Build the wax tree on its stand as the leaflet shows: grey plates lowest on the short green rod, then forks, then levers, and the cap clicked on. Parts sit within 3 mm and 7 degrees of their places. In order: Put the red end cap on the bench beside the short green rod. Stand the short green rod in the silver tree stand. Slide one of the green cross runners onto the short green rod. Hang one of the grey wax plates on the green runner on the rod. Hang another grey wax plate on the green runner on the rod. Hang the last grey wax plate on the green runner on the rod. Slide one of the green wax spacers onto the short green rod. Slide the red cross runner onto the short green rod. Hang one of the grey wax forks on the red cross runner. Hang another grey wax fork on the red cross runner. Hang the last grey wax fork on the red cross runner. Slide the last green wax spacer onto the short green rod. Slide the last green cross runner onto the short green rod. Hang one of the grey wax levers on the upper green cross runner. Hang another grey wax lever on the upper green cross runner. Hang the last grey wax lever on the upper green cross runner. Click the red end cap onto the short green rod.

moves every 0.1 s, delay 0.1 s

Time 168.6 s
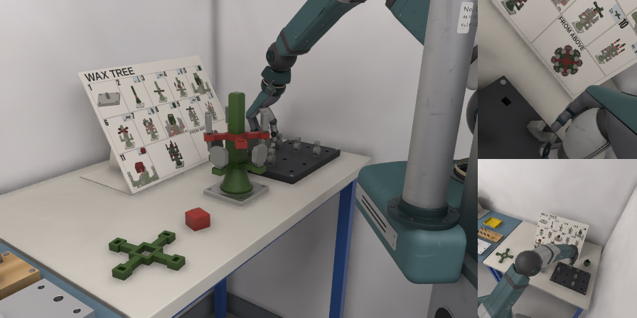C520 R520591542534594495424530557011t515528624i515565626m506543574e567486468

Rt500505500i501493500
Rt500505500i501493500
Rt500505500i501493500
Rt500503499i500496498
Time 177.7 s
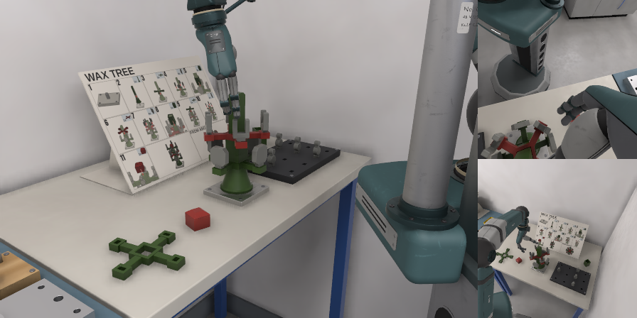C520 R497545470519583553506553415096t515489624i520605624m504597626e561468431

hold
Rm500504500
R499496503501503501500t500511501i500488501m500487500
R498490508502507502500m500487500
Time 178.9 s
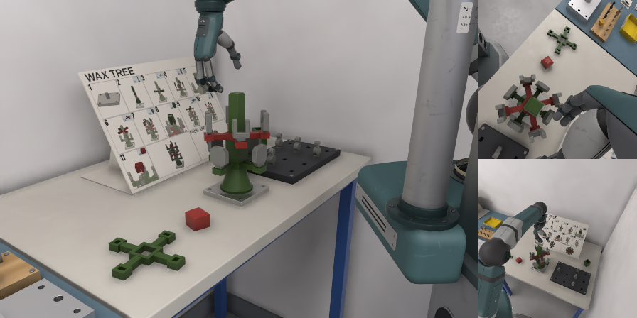C520 R493540501545581538432559455054t515513624i521581625m504583625e558475446

R506502560506544514500t500504500i500498500m500499500
R509507561505543515500t500499500i501500500
R512517561505543515500t500499500m500499500
R516530562504542516500t500499500m500499500
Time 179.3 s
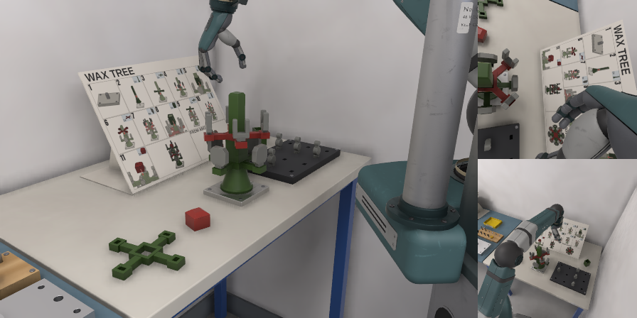C520 R495542525546588514411544511050t515515624i521579625m504580625e560480457

R519541562504542517500
R523548562504541519500i499500500
R526553561504541520500
R529555560504540521500
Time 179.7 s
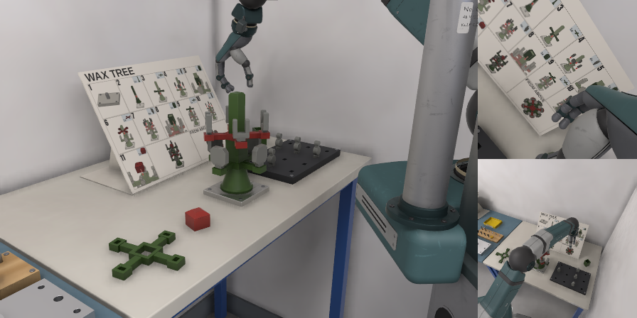C520 R501557547529596497422525558051t515514624i522580625m504580625e563485465

R531553557504537520500
R531548551504534520500
R527539541503527517500
R520527528502518512500
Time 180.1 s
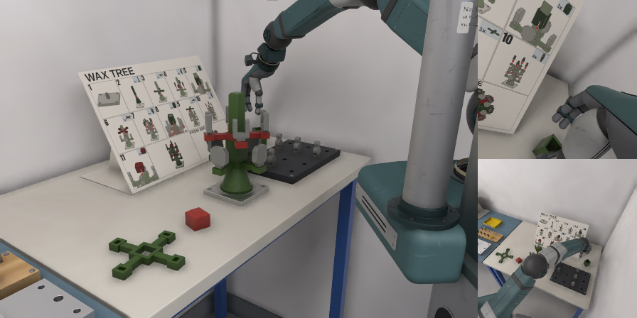C520 R512580572494600493464504593050t515514624i521580625m504579625e568496478

R512515515502509506500
R506507506
R502502501501501501500
hold
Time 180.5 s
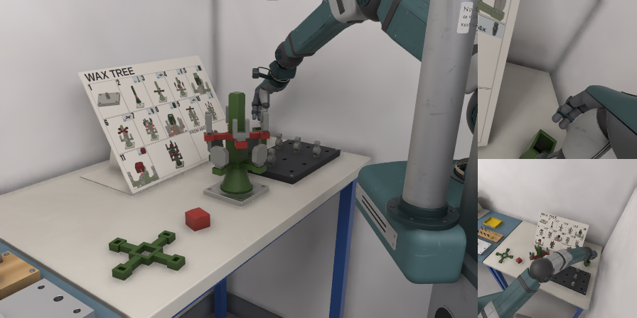C520 R516586578485599496476500597050t515514624i521580625m504579625e569498480

hold
R500501500
R500504499
R500511499
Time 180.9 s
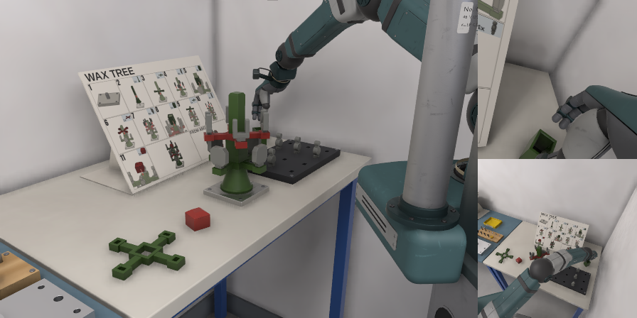C520 R516586578485599497476500597050t515514624i521580625m504579625e570498480

R500518500
R500518500
R501514500t500505500i500495500m500495500
R501509500
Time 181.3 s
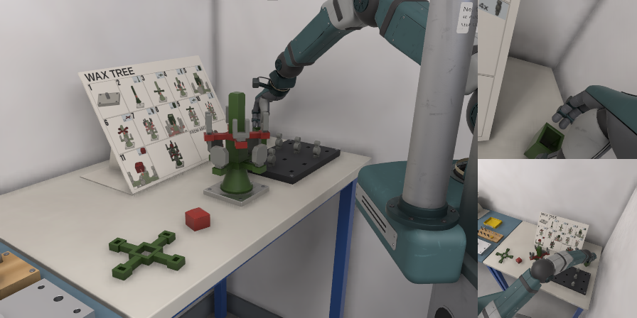C520 R516593578485599496476500597049t515515624i521579625m504578625e569502481

R500506500i500495500m500495500
R500503500i500499500m500499500
R500501500500499499500t500506500i500497500m500499500
R500500500501495496500t500501500i500499500
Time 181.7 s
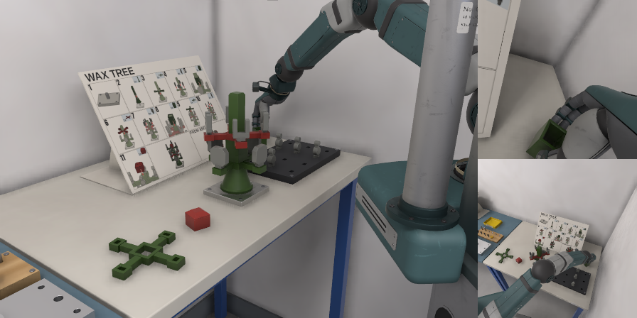C520 R516595578485599496475500597040t515520624i521574625m504574625e569503482

R498499500502490493500t500504500i500496500m500497500
R498499499504486490500t500499500i501500500m500499500
R498500498505483489500
R498500498505482488500i500501500m500501500
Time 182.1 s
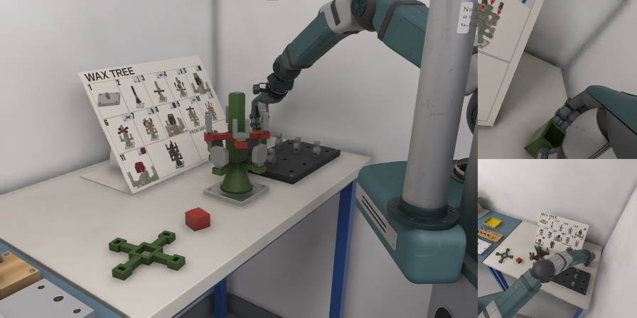C520 R516595578496600499461499592036t515521624i521572625m504572625e568503482

R498500499506482489500
R498500499506485491500
R499500499505488493500
R500500500501496497500
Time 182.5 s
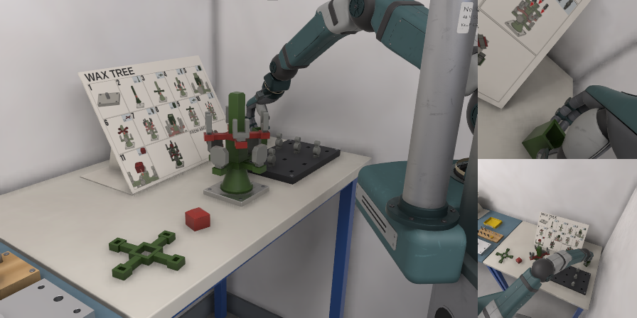C520 R516595577510599508440499580038t515521624i521573625m504573625e567503482

R501500500498504503500
R501500501496510506500
R501499501495512507500
R501499501496512507500
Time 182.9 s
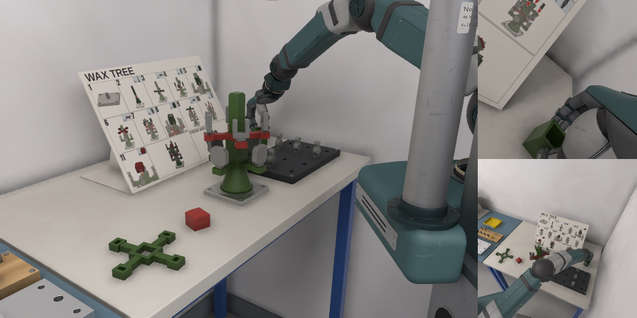C520 R516595577506600504447500585038t515521624i521573625m504573625e567504482

R501500501497510506500t500505500i500495500m500495500
R501500500498506504500
Rt500505500i500495500m500495500
Rt500502500i500499500m500500499
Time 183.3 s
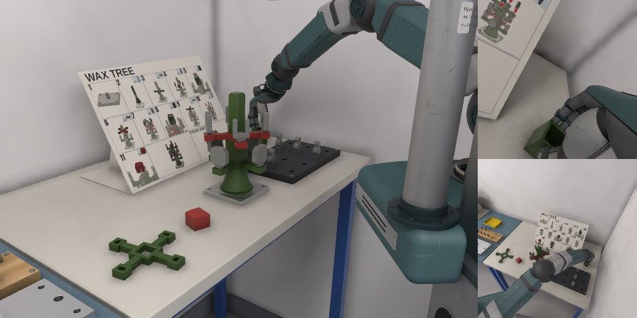C520 R516594577500600500456500590033t515522625i521570626m504570625e567504482

Rt500507498i500497499m500499499
Rt501509498i500496499
hold
Ri500494499m500497500
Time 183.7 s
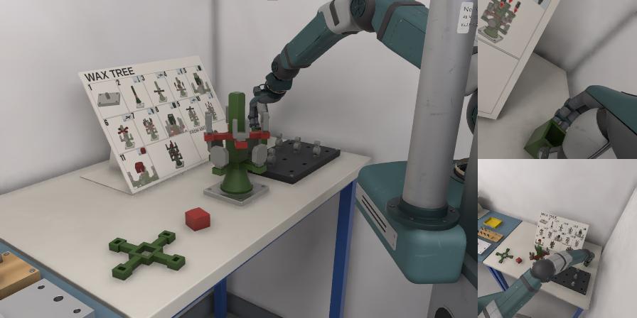C520 R516595577500600500456500590032t515523624i521570625m504571625e567504482

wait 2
R500497500
R500493500
R500485499
R499477497
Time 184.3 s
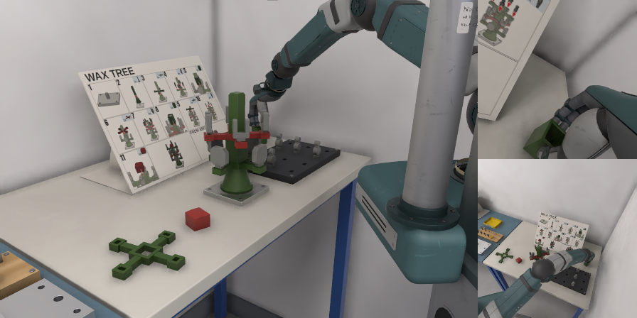C520 R516592577500600500456500590032t515523624i521570625m504571626e568502481

R493464487500498500500
R486452473500496500500
R479442454500493500500
R474437440500492500500
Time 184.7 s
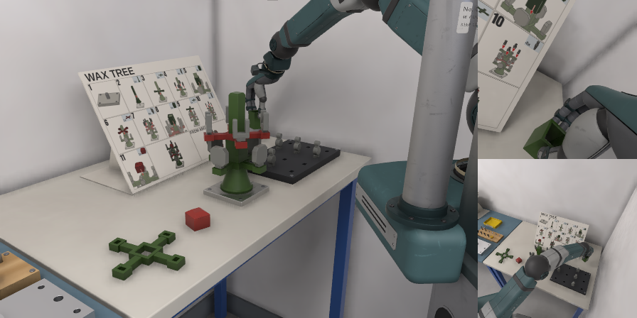C520 R511573567500600501451499587032t515523624i521570625m504571626e569488472

R473435432499491500500
R474435428499490500500
R478436427499490500500
R481439426499490500500
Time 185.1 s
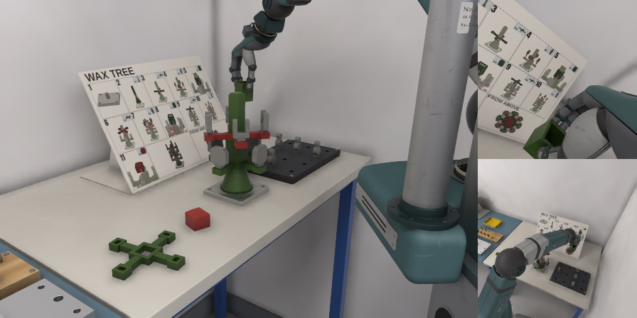C520 R502550542499600501441498581032t515523624i521570625m504570626e572473455

R485449427499489499500
R489462427499489499500
R493478429499490500500
R496491431499491500500
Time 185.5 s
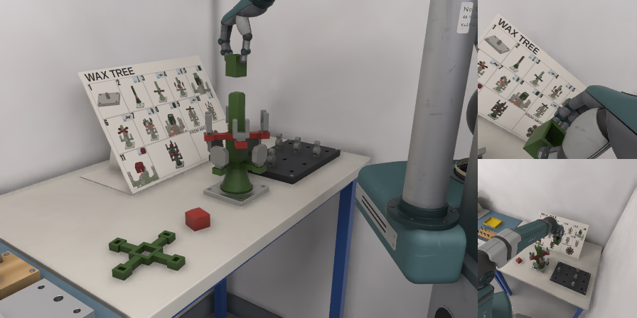C520 R498530509499600501428498570032t515523624i521570625m504570626e583459431

R499498436499491500500
R501500444499492500500
R501501460499494500500
R500503476499496499500
